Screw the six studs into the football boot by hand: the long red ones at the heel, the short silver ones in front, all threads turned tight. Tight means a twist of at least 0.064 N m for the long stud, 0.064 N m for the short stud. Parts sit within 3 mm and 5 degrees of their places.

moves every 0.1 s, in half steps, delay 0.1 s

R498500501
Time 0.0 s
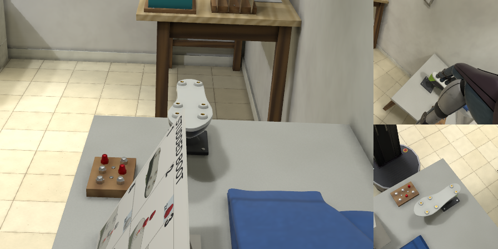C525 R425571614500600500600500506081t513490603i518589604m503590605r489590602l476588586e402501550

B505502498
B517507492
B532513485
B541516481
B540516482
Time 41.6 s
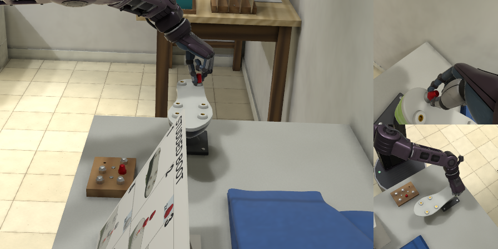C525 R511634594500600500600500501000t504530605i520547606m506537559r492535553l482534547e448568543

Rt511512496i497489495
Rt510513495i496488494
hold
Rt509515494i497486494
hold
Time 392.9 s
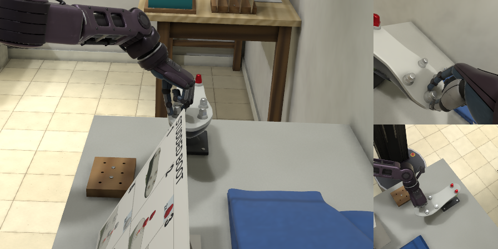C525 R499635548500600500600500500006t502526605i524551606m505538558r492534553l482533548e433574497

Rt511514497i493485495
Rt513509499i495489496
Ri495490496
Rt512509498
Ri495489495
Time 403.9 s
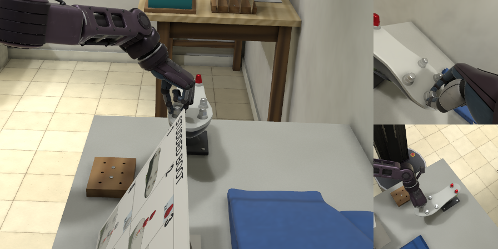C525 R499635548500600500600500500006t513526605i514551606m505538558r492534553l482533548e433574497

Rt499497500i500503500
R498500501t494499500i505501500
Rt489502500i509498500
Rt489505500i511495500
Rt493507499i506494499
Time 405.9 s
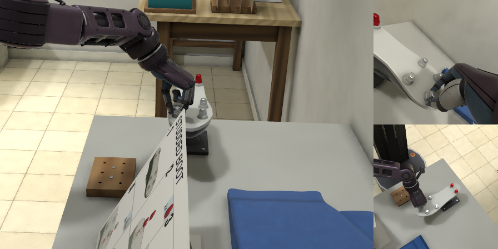C525 R499635548500600500600500500006t513526605i514551606m505538558r492534553l482533548e433574497

Rt497497499i503502499
Rt491501500i508499500
Rt488504500i511496500
Rt491506500i509495500
Rt498508499i502493499
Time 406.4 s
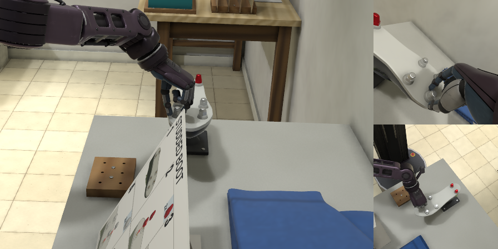C525 R499635548500600500600500500008t504524605i522552606m505538558r492534553l482533548e433574497

Rt506512498i496489497
Rt511514497i493485495
Rt513509499i495489497
Ri496490496
Rt512509498
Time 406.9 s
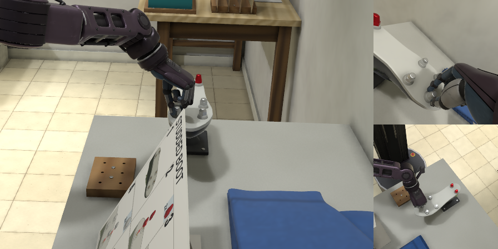C525 R499635548500600500600500500000t505530605i521547606m505538558r492534553l482533548e433574497

Rt511511497i496488495
Rt510512495i495488494
Rt510513495i495487494
Rt509514495
Rt508515495
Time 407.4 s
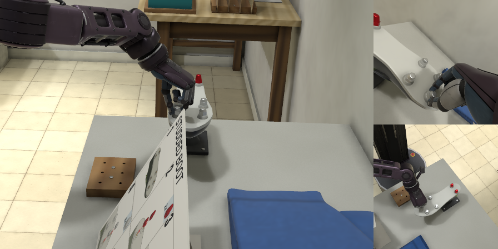C525 R499635548500600500600500500004t509527605i516549606m505538558r492534553l482533548e433574497

hold
Rt504500500i498501500
Rt504496500i498504500
Rt504495500i498505500
Rt500497500i501503500
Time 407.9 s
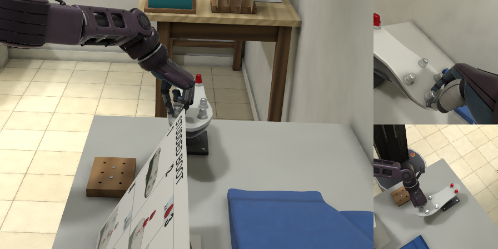C525 R499635548500600500600500500008t512525605i513552606m505538559r492534553l482533548e433574497

Rt494499500i506500500
Rt489503500i510497500
Rt489506500i510495500
Rt495507499i506494499
Rt504511499i499490498
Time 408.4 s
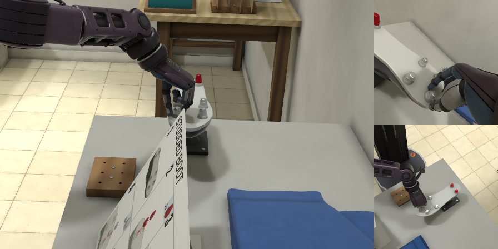C525 R499635548500600500600500500006t502526605i523551606m505538558r492534553l482533548e433574497

Rt510514498i494486496
Rt511513497i493485495
Rt512509498i494489495
hold
Rt512511497
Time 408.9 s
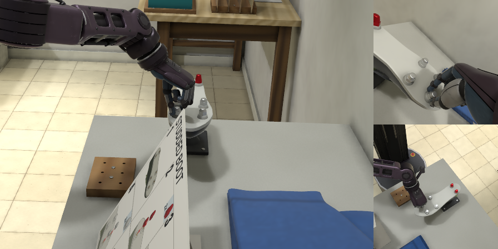C525 R499635548500600500600500500001t505529605i521548606m505538558r492534553l482533548e433574497

Rt511512496
Rt511513495i496487494
hold
Rt511514495
hold
R496498501i500486495
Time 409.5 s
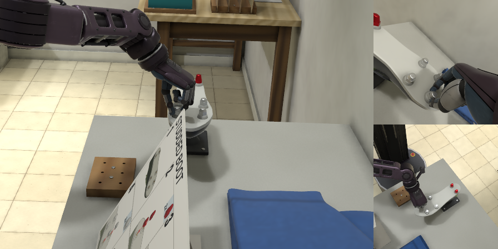C525 R499635548500600500600500500003t506528604i515549605m505538558r492534553l482533548e433574497

Rt508497500i498503500
Rt508494500i498506500
Rt505495500i500505500
Rt497498500i504502500
Rt491502500i509499500
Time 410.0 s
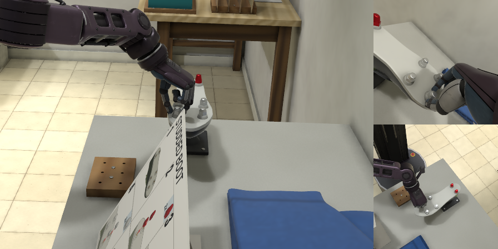C525 R499635548500600500600500500010t513523604i513553605m505538559r492534553l482533548e433574497

Rt488505500i511496500
Rt492506500i508494500
Rt499509500i501491499
Rt508512499i495487497
Rt511514498i493485495
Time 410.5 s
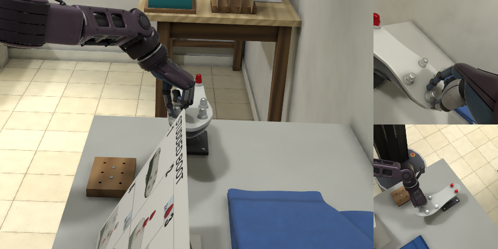C525 R499635548500600500600500500002t502528605i524548606m505538558r492534553l482533548e433574497

Rt513509499i495489496
Rt512510498i495490496
Ri495490495
Rt510512496
Rt510513495i495489494
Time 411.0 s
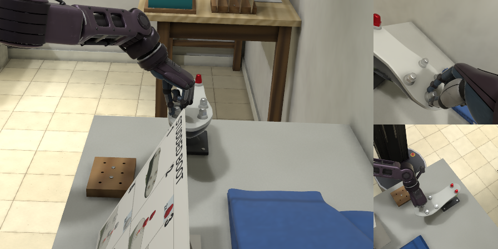C525 R499635548500600500600500500001t507529606i521546606m505538558r492534553l482533548e433574497

hold
Rt511514495
Rt510515495i499488495
hold
Rt506513496i500490496
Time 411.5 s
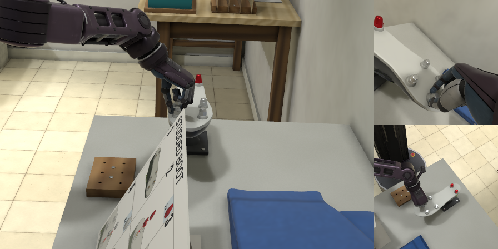C525 R499635549500600500600500501003t508527605i515547605m505538558r492534553l482533548e434575497

Rt505505498i499498499
Rt505496500i498506501
Rt505495500i498507501
Ri499505500
hold
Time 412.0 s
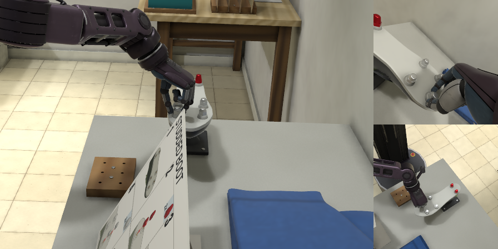C525 R499635548500600500600500500008t513524605i513552606m505538559r492534553l482533548e433574497

hold
Ri500501500
Rt500501500m500500501
Rt499501500i500501500m500499503r500500502l500500501
Rm500499503
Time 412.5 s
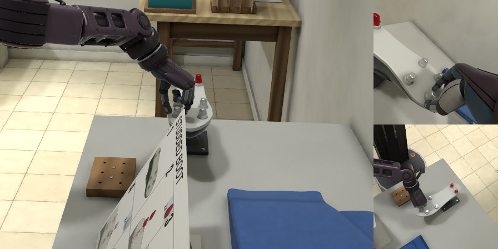C525 R499635548500600500600500500011t513522605i513555606m505538559r492534553l482533548e433574497

Rt500498500i500503500m500499503l500500501
Rt500498500l500500501
hold
hold
R498498501500496500500
R498498501500482500500
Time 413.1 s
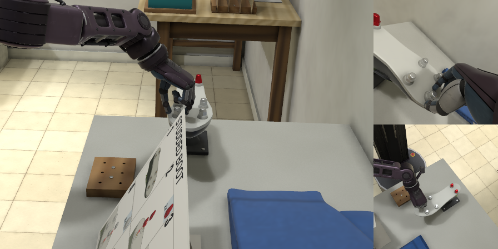C525 R499635548500600500600500500014t513521605i513558606m505537563r492534555l482533550e433574497

R498498501500470500500
R499498503499476498500
hold
hold
Rt500503500i500498500
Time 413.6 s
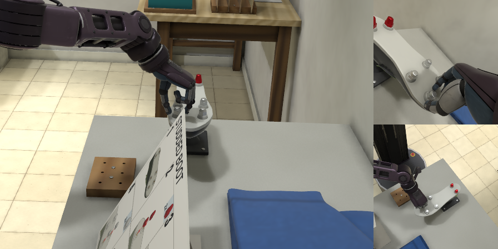C525 R499635548501600500599499515014t513521605i513558606m505537563r492534555l482533550e432574495

R498500501t500506500i500495500
Rt500506500i500495500
Rt500506500i500494500
Rt500501500i500494500
Ri501494500
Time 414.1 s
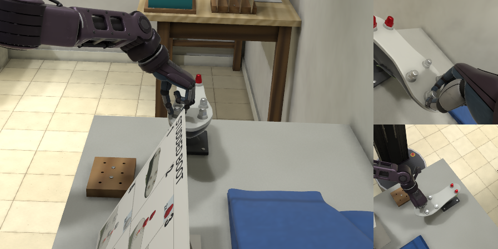C525 R499635548501600500599500515006t513526605i513552606m505537563r492534555l482533550e432574495

Rt500506498i501495498
Rt501512496i502490496m500500498r500501498l500500499
Rt501518494i502486494m500500497r500500497l501500498
hold
Rm500500497r500500498l501500498
